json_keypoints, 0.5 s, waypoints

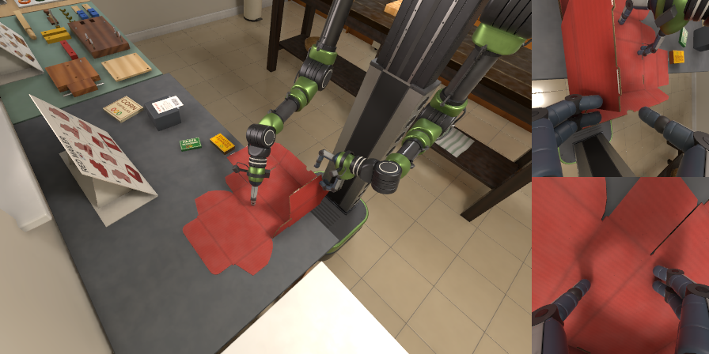R 560 -67 19, 0 -1 -100, -72 -70 0, 86, tips 0 -51 145, 12 52 146, -12 52 146. L 392 70 134, 25 -54 -81, -18 -84 51, 44, tips 0 31 130, 12 -30 130, -12 -30 130. Base. Camera 944 341 864, -44 -41 -80, -76 65 8
{"right": {"points": [559.8, -66.8, 138.7, 597.6, -30.6, 18.5, 521.8, -104.3, 19.0], "thumb": [0.0, -50.5, 145.4], "index": [11.5, 52.2, 146.3], "middle": [-11.5, 52.3, 146.3]}, "left": {"points": [362.2, 134.7, 230.9, 386.5, 43.3, 150.4, 397.8, 97.3, 118.0], "thumb": [0.0, 31.1, 129.9], "index": [11.5, -29.6, 130.1], "middle": [-11.5, -30.2, 130.2]}, "base": [0.0, 0.0, 0.000]}

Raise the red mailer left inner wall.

{"right": {"points": [555.4, -69.2, 141.0, 593.9, -31.4, 20.9, 516.6, -107.5, 21.1], "thumb": [0.0, -52.5, 145.5], "index": [11.5, 53.0, 146.7], "middle": [-11.5, 51.7, 147.0]}, "left": {"points": [369.1, 155.9, 281.0, 392.5, 80.9, 184.8, 398.7, 140.2, 161.4], "thumb": [0.0, 31.3, 130.0], "index": [11.5, -29.2, 130.1], "middle": [-11.5, -29.5, 130.2]}, "base": [-0.1, 0.0, 0.000]}
